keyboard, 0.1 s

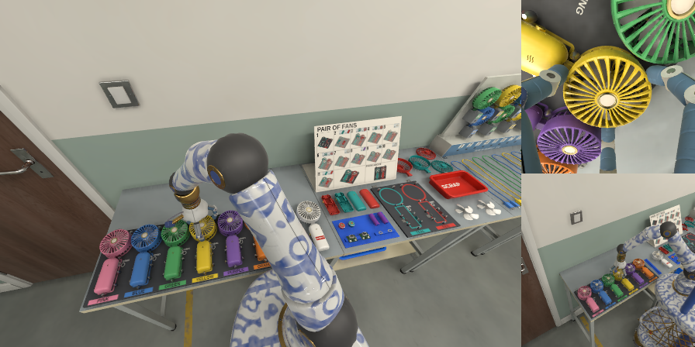R -225 684 389, 0 100 1, -22 -1 98, 90, tips 0 -54 146, 45 26 146, -46 27 146. Base. Camera 730, 0 72 70, 100 0 0

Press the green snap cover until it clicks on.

> r1 x15
